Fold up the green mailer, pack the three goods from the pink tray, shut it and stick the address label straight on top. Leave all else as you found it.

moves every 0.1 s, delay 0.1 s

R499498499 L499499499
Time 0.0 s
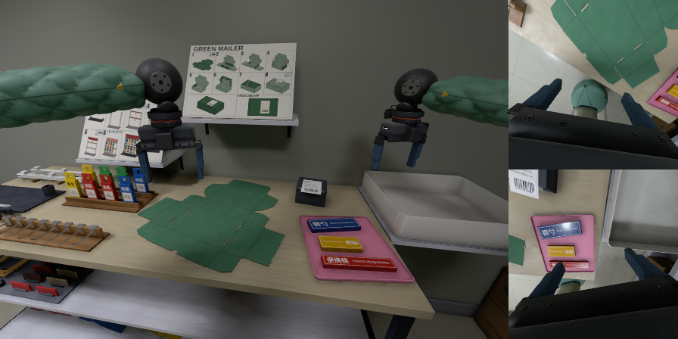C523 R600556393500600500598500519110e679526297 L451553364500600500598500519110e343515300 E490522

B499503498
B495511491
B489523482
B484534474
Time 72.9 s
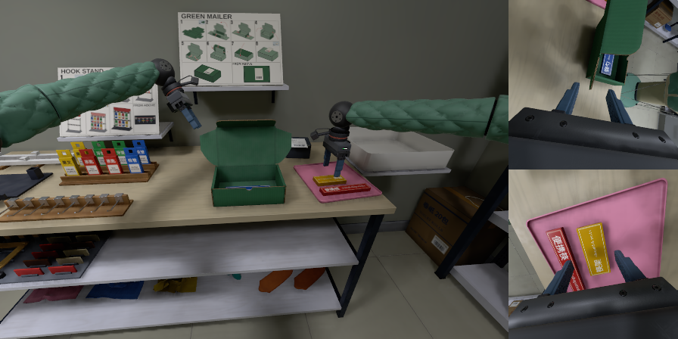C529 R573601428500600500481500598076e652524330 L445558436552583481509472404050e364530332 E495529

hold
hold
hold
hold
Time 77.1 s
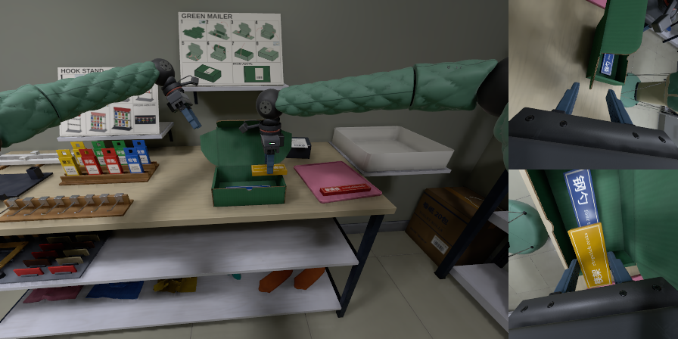C529 R507587409501600500491500600051e620509348 L445559436552583481509472404050e364531332 E495529

R459499497e463503517
hold
R502498499
hold
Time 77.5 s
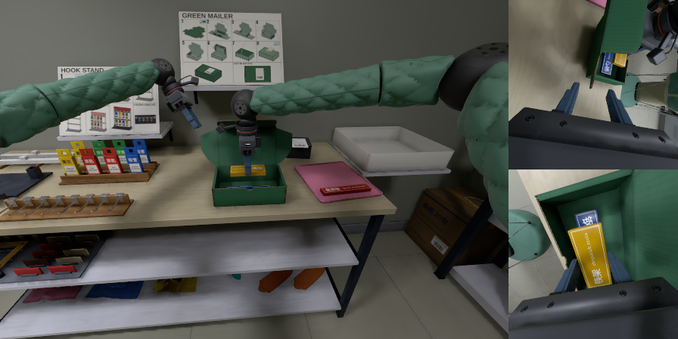C529 R493587408501600500491500600051e606507354 L446559436553583481509472404050e365530332 E495529

hold
hold
R502499500
R503499500
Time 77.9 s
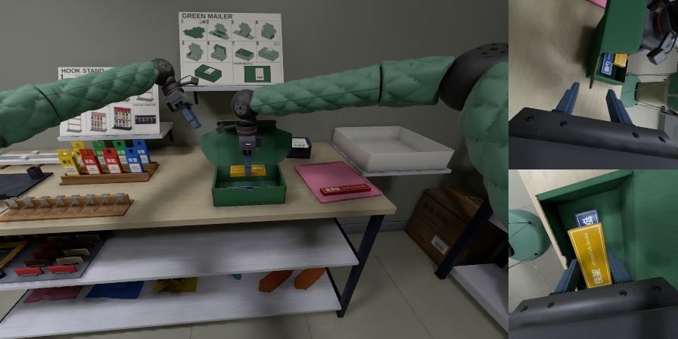C529 R492587408501600500491500600051e605507354 L445558436552583481509472404050e364530332 E495529

hold
hold
hold
hold
R501515499
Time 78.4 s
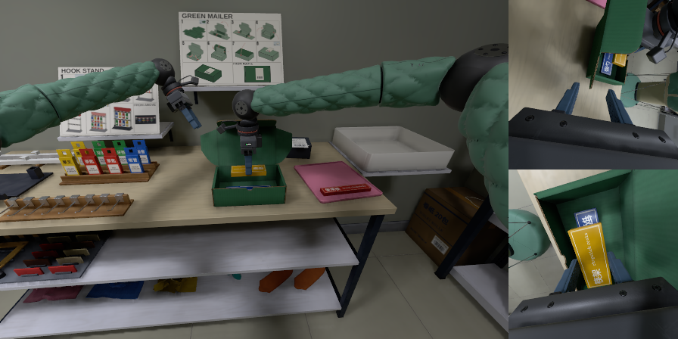C529 R493587408501600500491500600051e605508354 L445558436552583481509472404050e364530332 E495529

R501531499e494520510
R501540499e494523511
R501534500e494522510
R500525499e493518509
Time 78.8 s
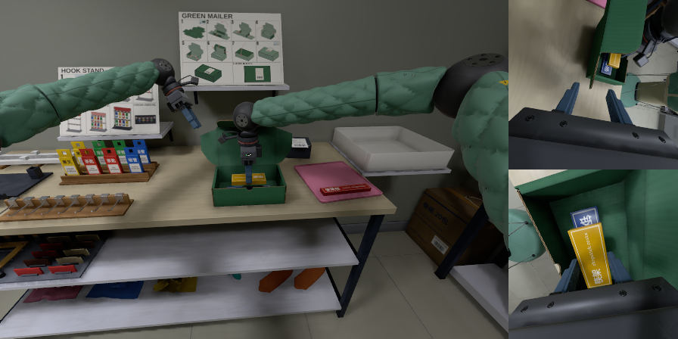C529 R493598408501600500491500600051e605512356 L445558436552583481509472404050e364530332 E495529

R501513498500500500517
R500504498
hold
hold
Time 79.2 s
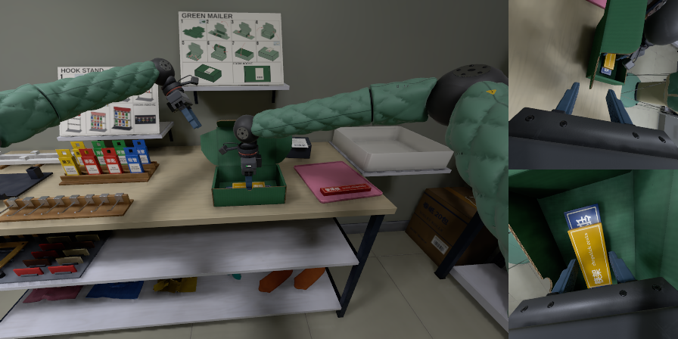C529 R493605408501600500491500600057e604516357 L445558436552583481509472404050e364530331 E495529

hold
R501498499
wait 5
R501498499
hold
hold
hold
R506472499
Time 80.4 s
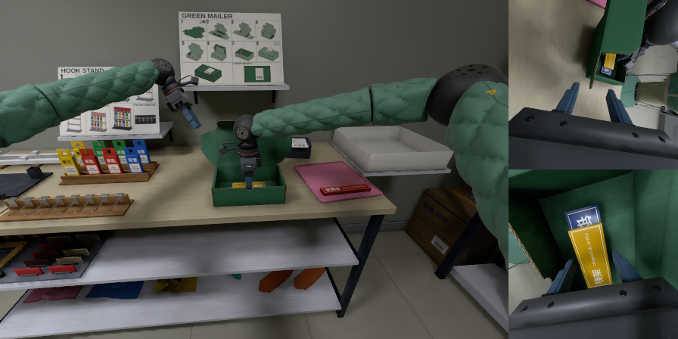C529 R493605408501600500491500600068e604516357 L445558436552583481509472404050e364530332 E495529

R514448500e510484490
R533448501e524484484
R551467501500500500490e536495482
R564483503500499500500e545505480
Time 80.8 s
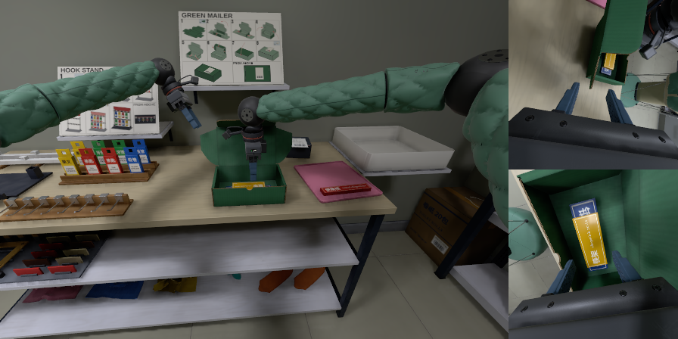C529 R499590408501600500491500600068e611509352 L446558436552583481509472404050e364530332 E495529

R567494504500498500500e545510479
R568499504500498500500e544514478
R567499503500498500500e542514477
R568499502500498500500e540515476
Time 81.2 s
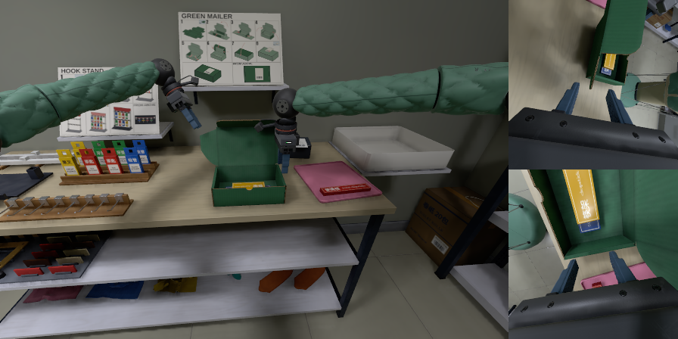C529 R523586410500600500489500599058e632511342 L445558436552583481509472404050e364531332 E495529

R566498501500497500500e537515476
R567498501e535516475
R566499501500498499500e532515475
R566504499500498499500e530516475
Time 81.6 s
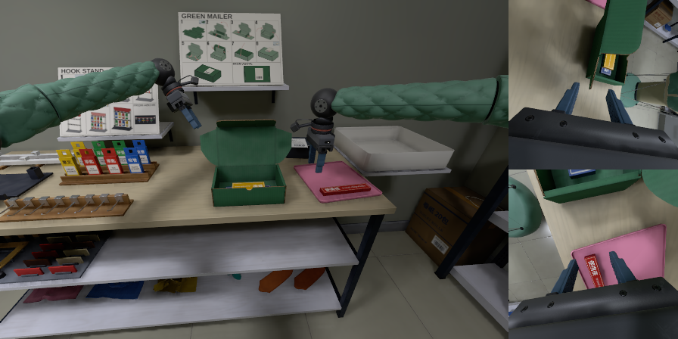C529 R555586412499600500486500599058e651516329 L445558436552583481509472404050e364530332 E495529

R563512499500498499500e527520478
R546530499500498499500e518523488
R529545499e509523498
R513534499e501514504
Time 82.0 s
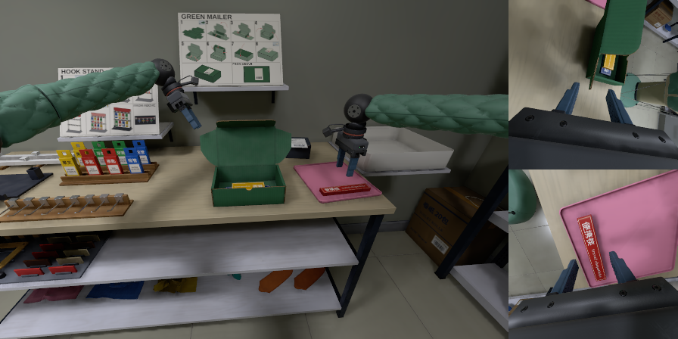C529 R578590413500600500483500599058e664524318 L445558436552583481509472404050e363531332 E495529

R503512499
hold
R499497498
hold
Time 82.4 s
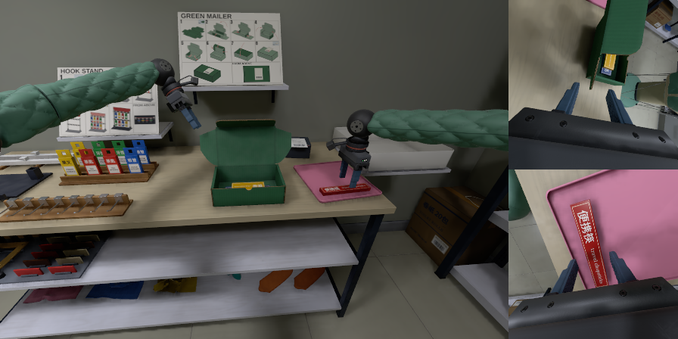C529 R583602413500600500482500598058e665527317 L445558436552583481509472404050e363531332 E495529

hold
R498498500
hold
R498498499
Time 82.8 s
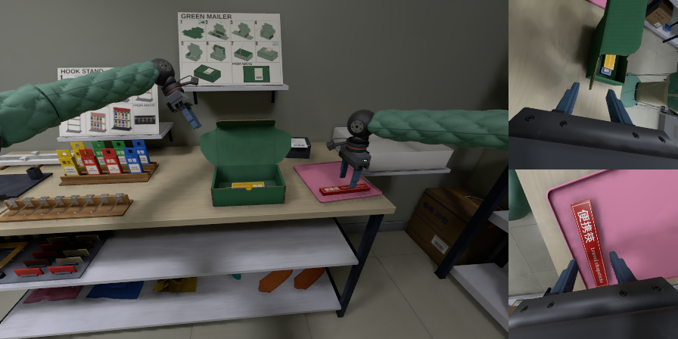C529 R583602413500600500482500598058e665527317 L445558436552583481509472404050e364531332 E495529

hold
hold
R500508499500499500500
R500516499
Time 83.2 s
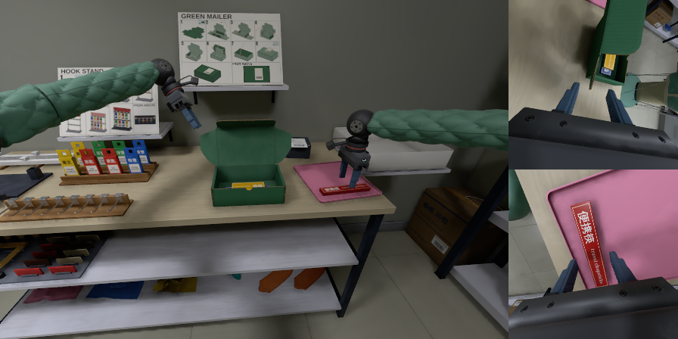C529 R583602413500600500482500598058e665527317 L445558436552583481509472404050e364531332 E495529

R500516499
R500511499
R499504499
R499500499
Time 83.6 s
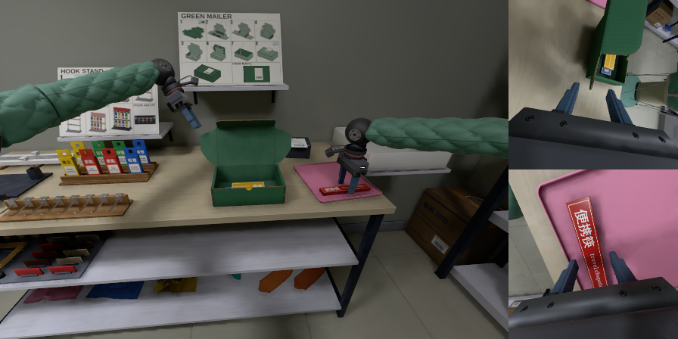C529 R584609413500600500481500598058e665530318 L445558436552583481509472404050e364531332 E495529

hold
R500498499500500500473
hold
hold
hold
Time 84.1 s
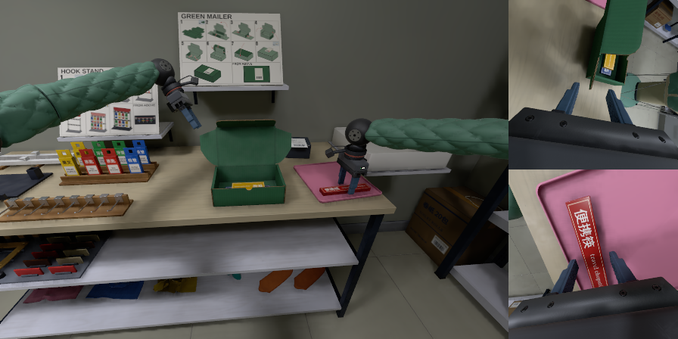C529 R584609413500600500481500598050e665530318 L445558436552583481509472404050e364531332 E495529

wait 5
R499498499
hold
hold
R497472499e494489504
R493447499e493480502
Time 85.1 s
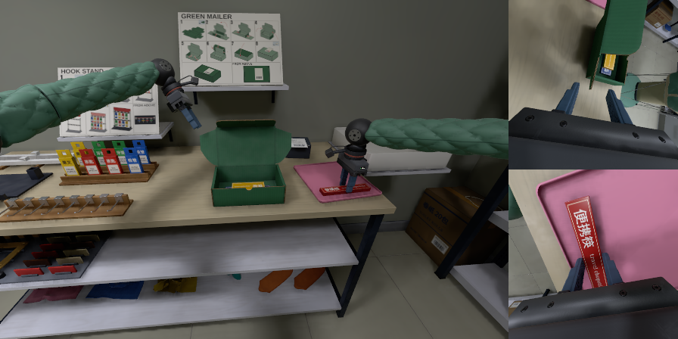C529 R583608413500600500481500598033e665530318 L445558436552583481509472404050e363531332 E495529

R479440499501501500500e486479510
R464454498500502500500e478481520
R448471499500503500500e469481529
R439487500e462485536
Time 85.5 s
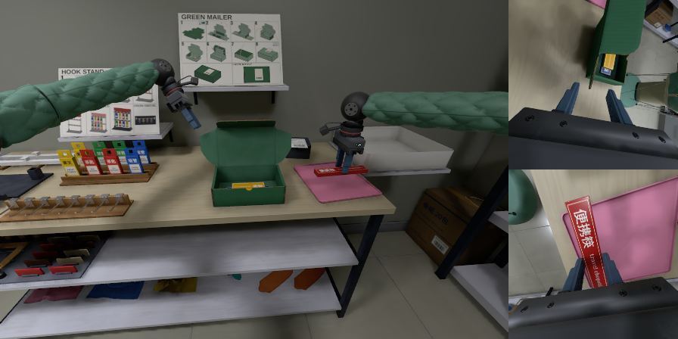C529 R576589413500600501483499599033e661522319 L445558436552583481509472404050e363531332 E495529

R434497499500502500500e459489538
R435498498500503500500e458491537
R435499496500503500500e456492536
R435499495500502500500e454493535
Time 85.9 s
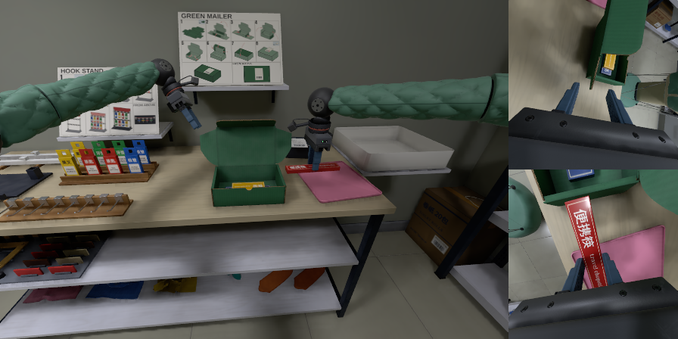C529 R546586412501600500487500599033e647515331 L445559436552583481509472404050e364531332 E495529

R435499495500502501500e452494534
R434499495500502501500e451495532
R436500495500502500500e449497531
R436500495e446498530
